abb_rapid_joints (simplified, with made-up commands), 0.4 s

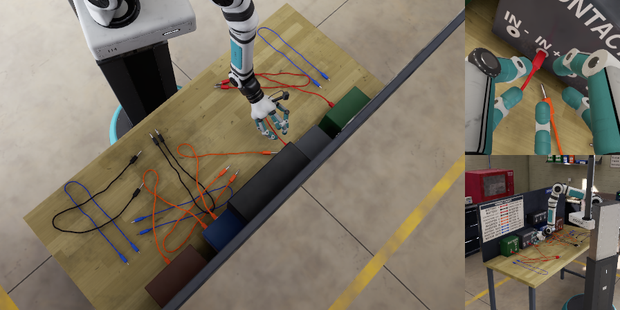R joints -53 66 111 29 -50 106, 485 402 105, 73 33 -60, 22 -94 -25, 45, tips 0 -31 146, 29 -10 146, 18 25 147, -18 25 147, -29 -10 147. Torso joints 932. Base. Camera 868 15 1351, -27 15 -95, 37 93 4
MoveAbsJ [-52.6,65.6,111.2,29.4,-50.2,106.2], v10, fine, tool0;
g_MoveTo 45.3;
Set_thumb [0.0,-30.8,146.5];
Set_index [29.5,-9.6,146.4];
Set_middle [17.8,24.8,146.6];
Set_ring [-17.7,24.9,147.1];
Set_little [-29.4,-10.0,146.9];
Set_torso [932.0];
Set_base [0.0,0.0,0.0];

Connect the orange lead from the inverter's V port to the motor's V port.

MoveAbsJ [-43.6,64.2,114.9,6.1,-48.9,108.2], v300, fine, tool0;
Set_thumb [0.0,-30.9,146.5];
Set_index [28.9,-8.9,146.2];
Set_middle [18.5,25.2,147.2];
Set_ring [-17.9,25.0,147.0];
Set_little [-29.0,-9.9,147.0];
Set_base [0.2,0.1,0.0];
